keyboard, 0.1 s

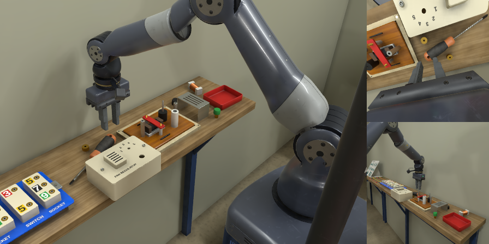R -176 643 908, -1 100 0, -67 -1 -74, 28. Base. Camera 720, 2 57 82, 100 -4 0

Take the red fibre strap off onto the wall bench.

> d20 r6 w9
